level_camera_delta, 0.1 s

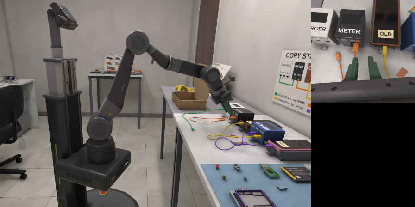R 387 293 947, 56 82 14, 24 0 -97, 21. Base. Camera 382, 1 27 96, 100 -4 0

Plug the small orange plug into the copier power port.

R480504542500484499500 B500500500
